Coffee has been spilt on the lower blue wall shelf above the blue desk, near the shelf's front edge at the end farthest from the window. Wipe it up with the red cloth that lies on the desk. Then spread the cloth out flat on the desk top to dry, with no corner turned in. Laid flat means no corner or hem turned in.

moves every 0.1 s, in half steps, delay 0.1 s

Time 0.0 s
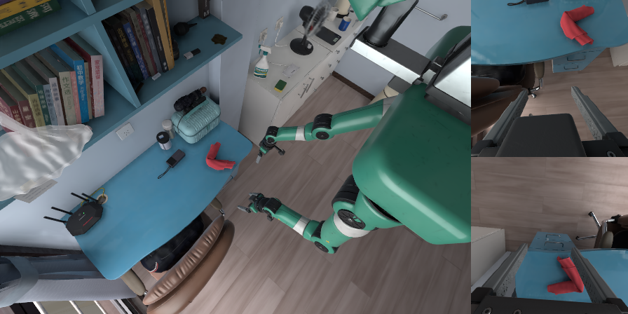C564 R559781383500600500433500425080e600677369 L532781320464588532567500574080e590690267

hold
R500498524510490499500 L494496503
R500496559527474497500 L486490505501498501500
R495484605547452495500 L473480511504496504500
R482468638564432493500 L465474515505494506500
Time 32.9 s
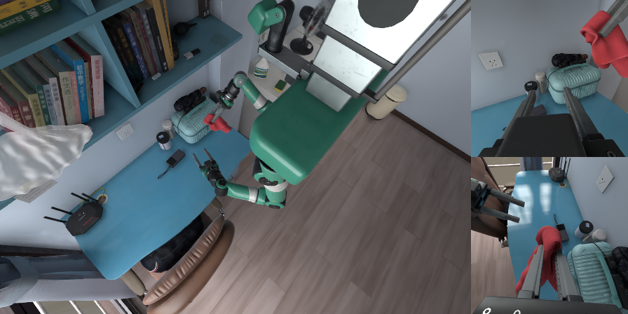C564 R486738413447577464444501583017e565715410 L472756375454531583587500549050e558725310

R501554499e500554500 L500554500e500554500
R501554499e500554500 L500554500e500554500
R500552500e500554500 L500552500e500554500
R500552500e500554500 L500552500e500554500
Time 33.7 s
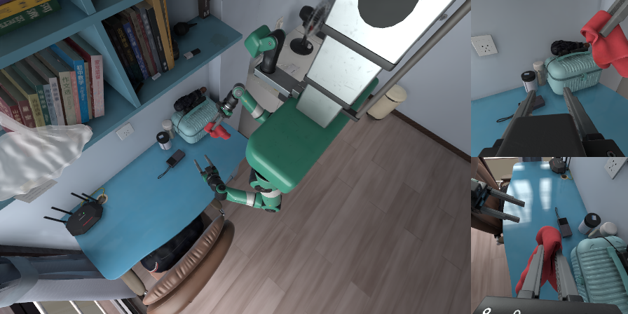C564 R486756413447577464444501583017e565734410 L472775376454531583587500549050e558744310

R500554500e500554500 L500552500e500554500
R500554500e500554500 L500552500e500554500
R500554500e500554500 L500554500e500554500
R500554500e500554500 L500554500e500554500
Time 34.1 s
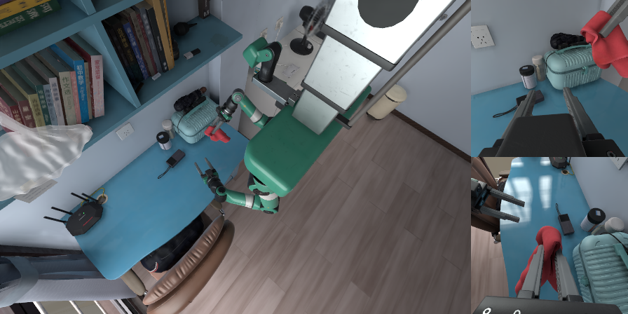C564 R486766413447577464444501583017e565743410 L472784376454531583587500549050e558753310

R500554500e500554500 L500556500e499554501
R501552499e500554500 L500554500e500554500
R501552499e500554500 L500552500e500554500
R500552500e500554500 L500552500e500554500
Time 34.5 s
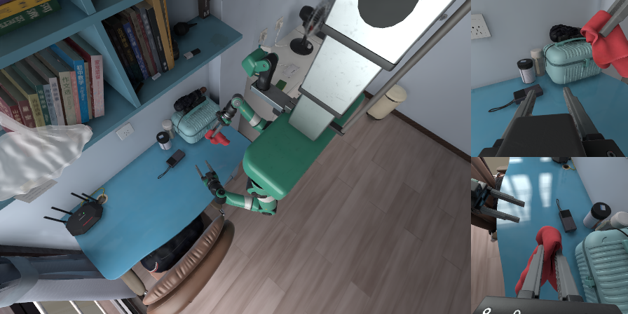C564 R486775413447577464444501583017e565752410 L472794376454531583587500549050e558763310

R500554500e500554500 L500554500e500554500
R500554500e500554500 L500554500e500554500
R500550500e500552500 L500550500e500554500
R500544500e496550501 L500544500e500552500
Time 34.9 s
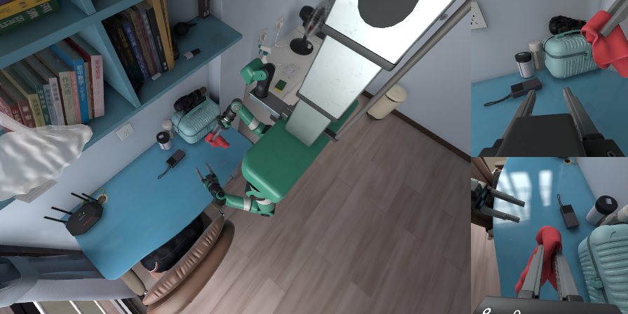C564 R486785413447577464444501583017e565762410 L472803376454531583587500549050e558772310

R500534500e496542501 L500536500e501546501
R500524500e496530501 L500526500e500532500
hold
hold
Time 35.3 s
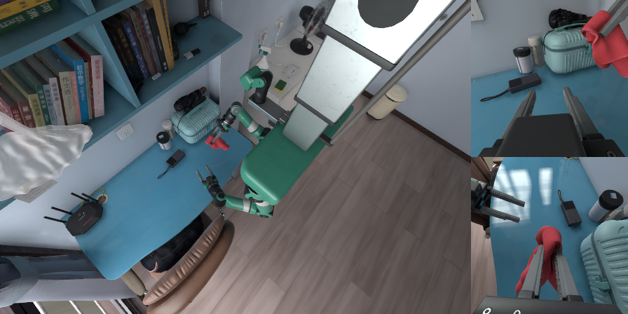C564 R486790413447577464444501583017e565769410 L472809375454531583587500549050e558780310

hold
hold
hold
hold
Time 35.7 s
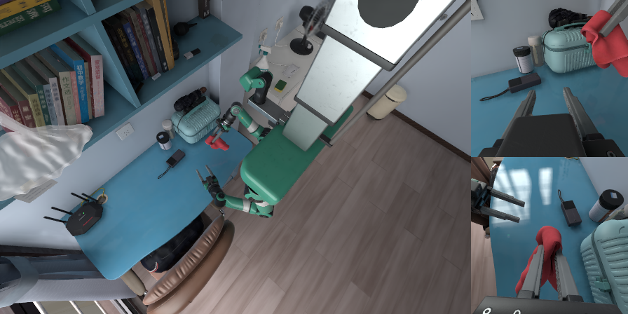C564 R486790413447577464444501583017e565770410 L472809376454531583587500549050e558781310

hold
hold
L515498516500506500500
L531494534500514500500
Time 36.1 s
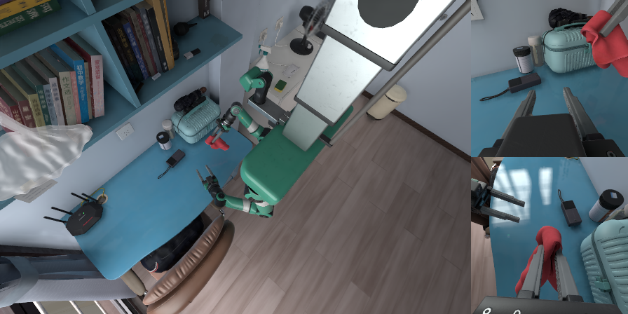C564 R486790413447577464444501583017e565770410 L472809376454531583587500549050e558781310

L550490557500524500500
L562486570500530500500
L569484578500532500500
L569486575500530500500
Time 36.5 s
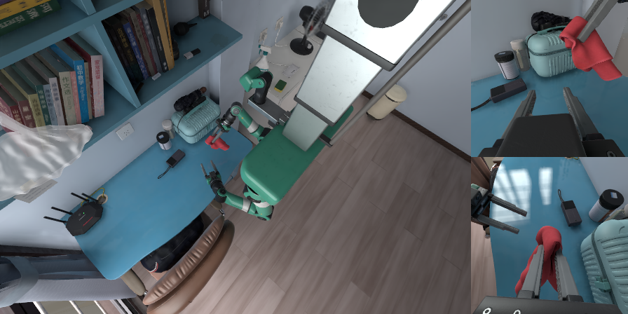C564 R486790413447577464444501583017e565770410 L480807385465531588593500537050e557781307

L560488562501526499500
L546490547501522499500
L527494529
hold
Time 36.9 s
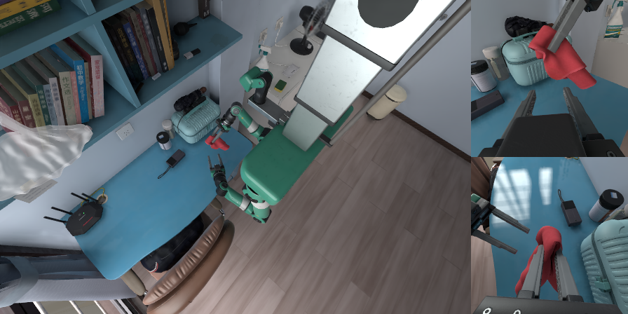C564 R486790413447577464444501583017e565770410 L490805396479531593598500522050e553782304

hold
hold
hold
hold
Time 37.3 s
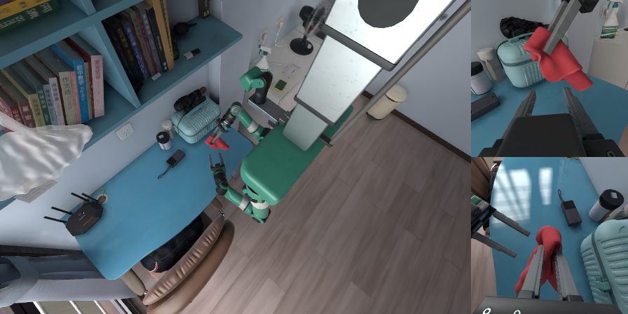C564 R486791413447577464444501583017e565770410 L491805397480531593598500521050e552782304

L500498508498502507500
L499496517497506517500
L498496527493508525500
L497496532493510531500
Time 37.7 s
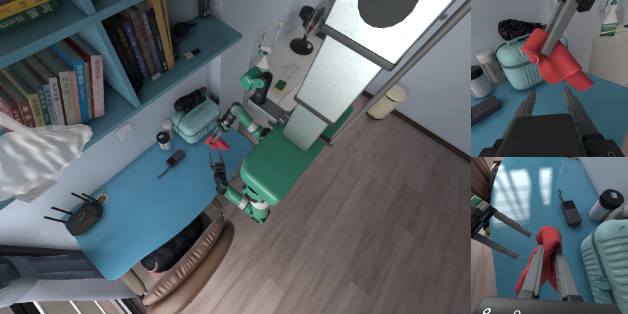C564 R486791413447577464444501583017e565770410 L490804398480531593598505519050e551782304

L497496541495510530500
L495498545495508527500
L493500548497506517500
L493502542
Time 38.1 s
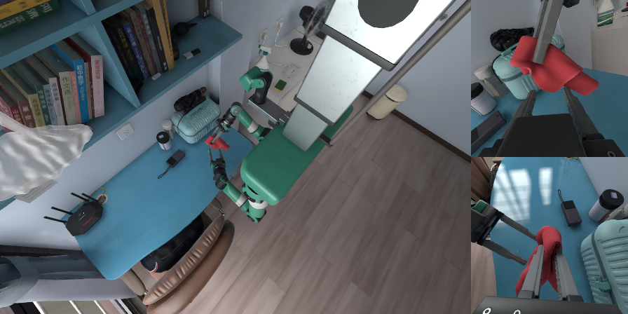C564 R486791413447577464444501583017e565770410 L490804405480531593596523513050e547783305

L495504527
hold
L500502503
L500500500500500500460
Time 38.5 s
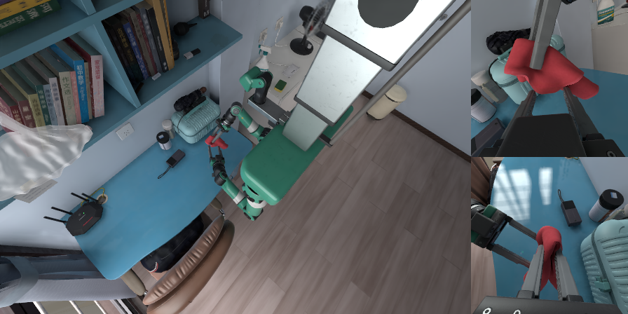C564 R486791413447577464444501583017e565770410 L489804410480531593596525512050e543784308

L500498500500500500460
L500498500500500500460
L500500500500500500490
L500500500500500500490
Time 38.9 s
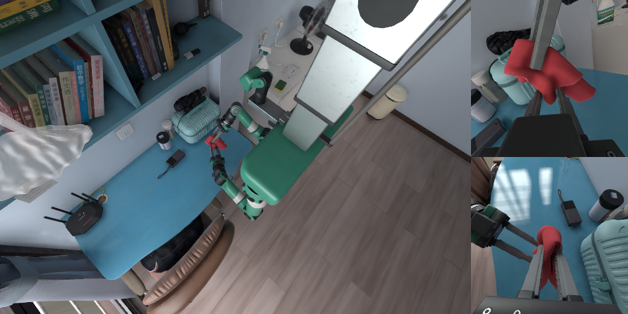C564 R486791413447577464444501583017e565770410 L489804410480531593596524512020e543784308

L500500500500500500494
L500500500500500500492
L500500500500500500495
hold
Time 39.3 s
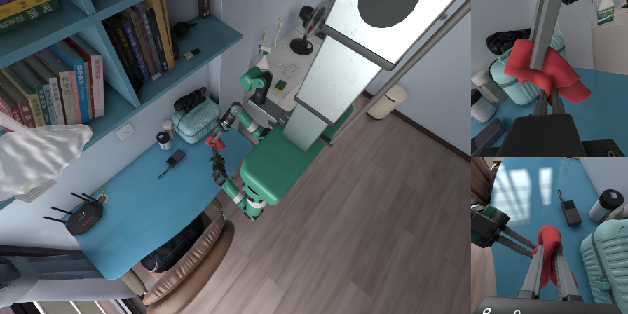C564 R486791413447577464444501583017e565770410 L489804410480531593596524512007e543784308

hold
hold
hold
L500500497
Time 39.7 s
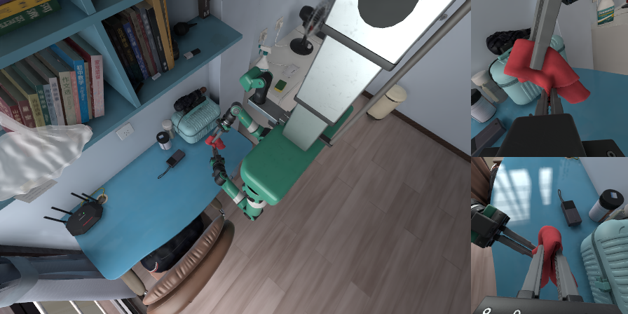C564 R486791413447577464444501583017e565770410 L489804410480531593596524512003e543784308

L503496483
L508490468
L510486458
L510486458
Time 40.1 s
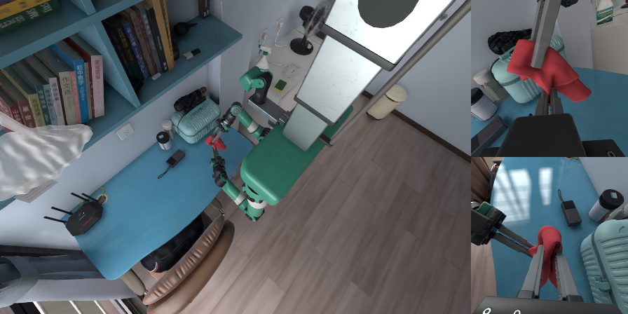C564 R486791413447577464444501583017e565770410 L490803406480531593596525512003e545783307

L505490470
R499500501
hold
hold
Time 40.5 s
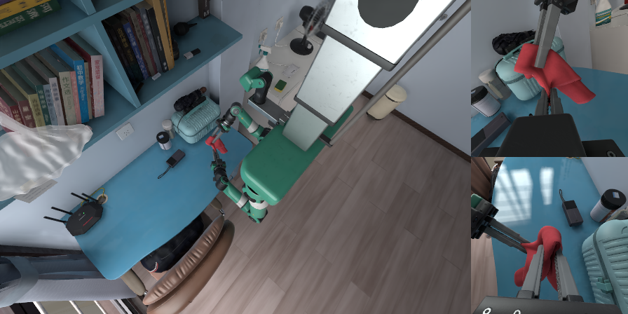C564 R486791412448577463444501583017e565770410 L490801402480531593596525513003e548782305

hold
hold
R499518496503502500500 L498518486496492493500
R498540486504502499500 L492536474495484486500
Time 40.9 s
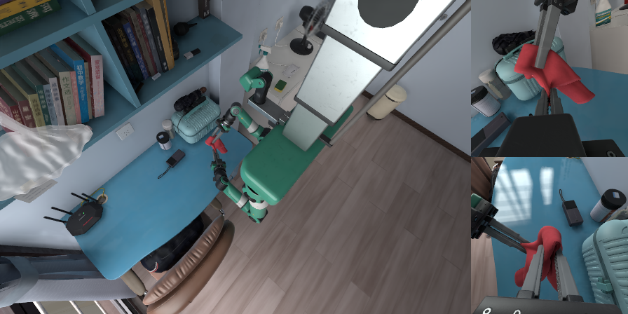C564 R486791412448577463444501583017e565770410 L490801402480531593596524513003e548782305

R497566473506504497500 L487556460492476477500
R496580466504506496500 L483568453491470473500
R496590463504506496500 L482574448488466470500
R494592462506506497500 L481574447488464470500
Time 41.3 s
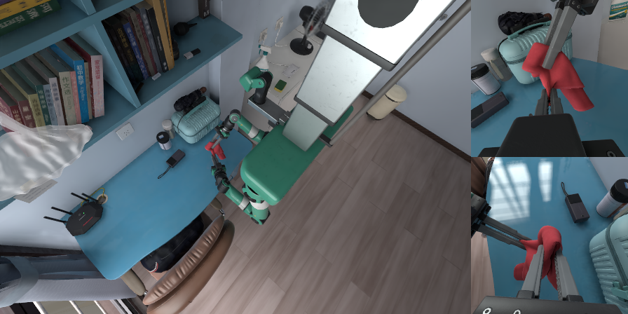C564 R485802407449579466446501584017e568773406 L488810396472538588596513525003e551782303

R494592464507506496500 L481566450488466473500
R490590468506506497500 L479554454489468480500
R485582475504506496500 L478540458489474485500
R484574482503506497500 L480530464489478491500
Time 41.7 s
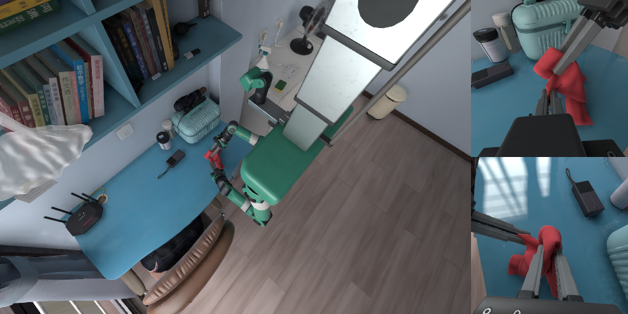C564 R484818401449581470449500586017e571776401 L485821388462548579591501542003e554781301

R485566487504506499500 L480522467490480493500
R486558491504508499538 L481514471490482495500
R493544498 L488506478
hold
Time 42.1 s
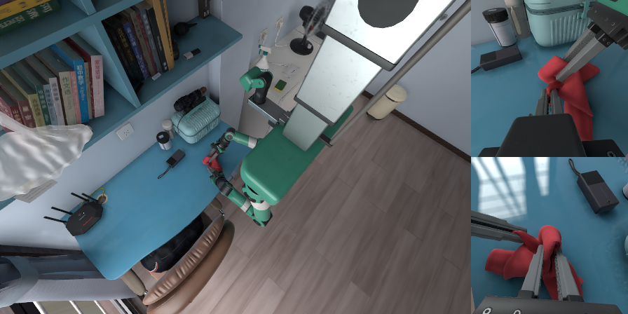C564 R481827396449581470452502588019e570776399 L482826383457555572586500551003e554781300

hold
R500504503504502499500
R500502500 L497500500
R500498500
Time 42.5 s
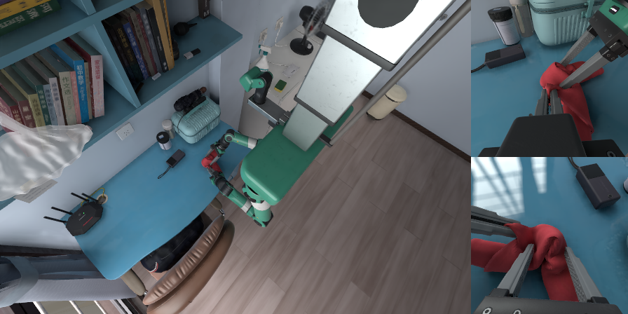C564 R480830398449582473454500589056e570776398 L481825382456555571585500553003e555780300

R508482506
R516460515500498500500
R529434525500496500500
R538418535500494500497
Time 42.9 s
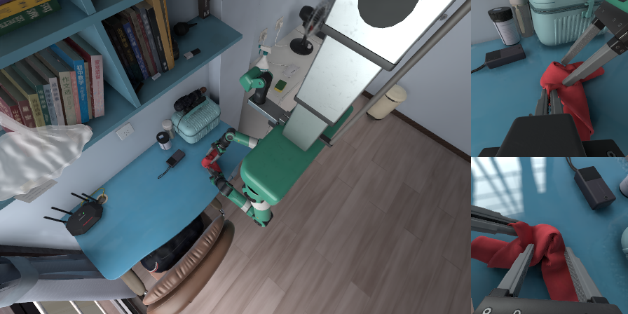C564 R482826399449582474453500588056e571776398 L481825382456555571585500553003e554780300

R549420550500492500500
R557434564500490500494
R561458580500488500500
R563478589499488501496
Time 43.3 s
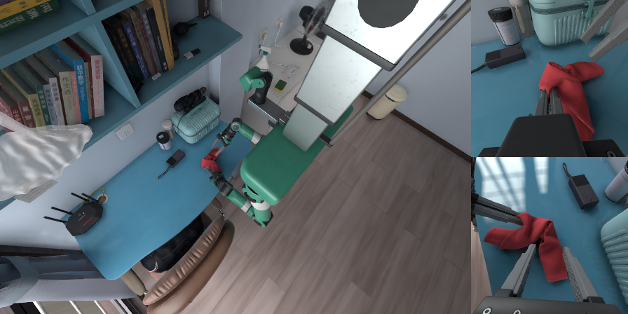C564 R491813408450582472449499586050e574777402 L481825382456555571585500553003e554780300

R562490590499488501500
R559496587499490501500
R548498573500490500500
R536500557500492500500
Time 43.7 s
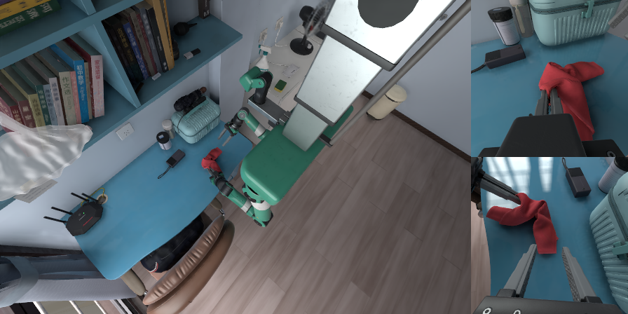C564 R501811423451581468444499583046e577777408 L481825382456555571585500553003e554780300

R523502533
hold
hold
R500500500
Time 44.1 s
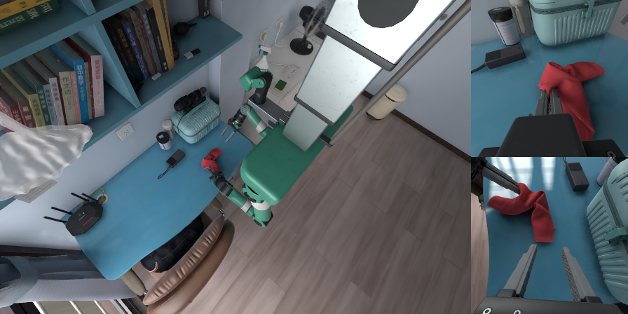C564 R505811429452581466442499581046e578776412 L481825382456555571585500553003e554780300

hold
hold
R489516491499494499500
R478536482500488497500
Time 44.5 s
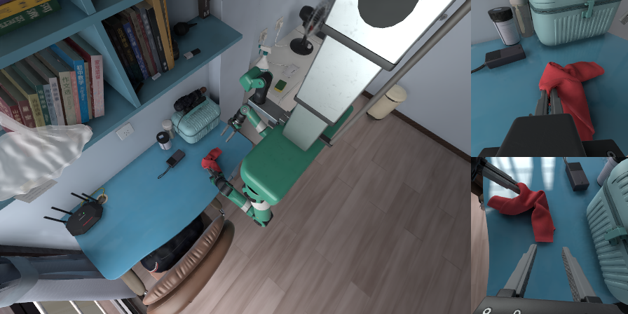C564 R505811429452581466441499581046e578776412 L481825382456555571585500553003e554780300

R466556475500482497500
R461568470500480497500
R463568472501482499500
R471562475501488499500
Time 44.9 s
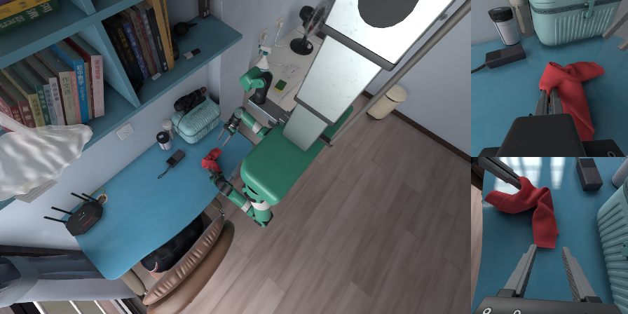C564 R499821425457582461433501574046e574774413 L481825382455555571585500553003e554780300

R477552481
R482546484
R485542487
R488538487
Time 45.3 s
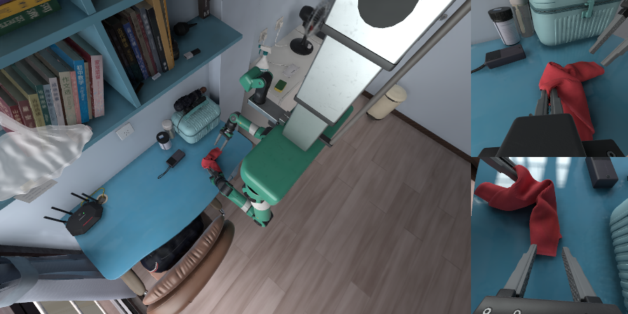C564 R495830421459582460430501572046e569772413 L481825382456555571585500553003e554780300

R492526491
hold
hold
hold
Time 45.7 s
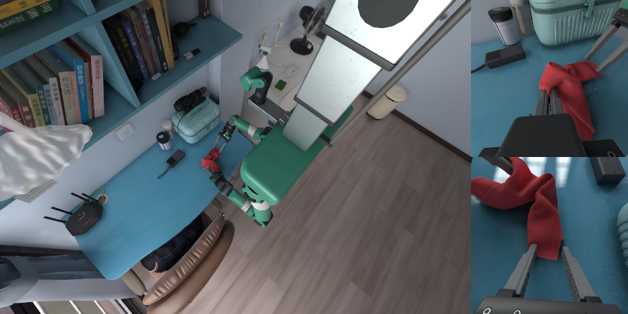C564 R494834420459582460430501572046e568771413 L481825382456555571585500553003e554780300

hold
R500502500
R500502500500500500460
R500502500500500500460
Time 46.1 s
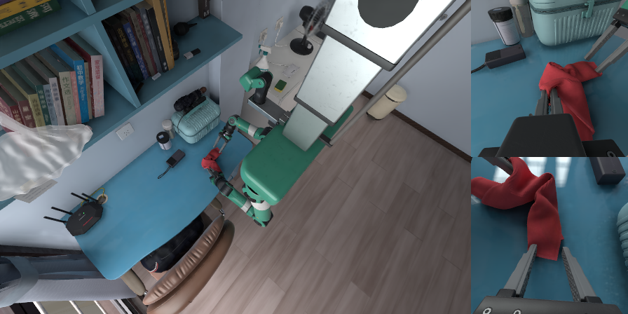C564 R494834420459582460431501572046e568771413 L481825382456555571585500553003e554780300

R500502500500500500460
hold
hold
hold
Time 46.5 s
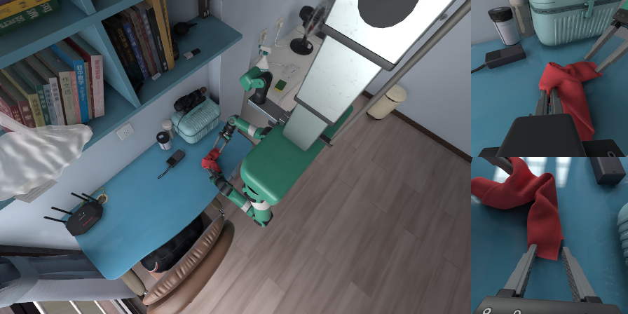C564 R494834420459582460431501572039e568771413 L481825382456555571585500553003e554780300

R500502500501500501490
R500502500501500501491
R500502500500500500495
hold
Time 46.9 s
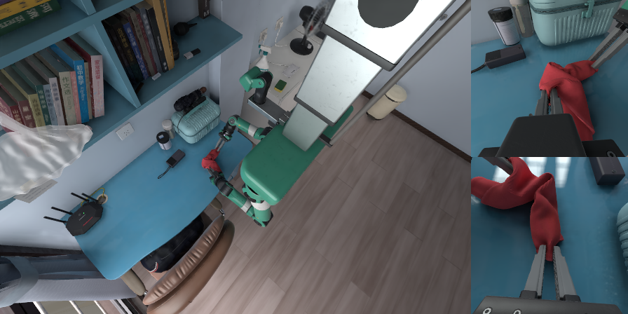C564 R494834420459582460431500572020e568771413 L481825382456555571585500553003e554780300

R500504500
hold
hold
hold
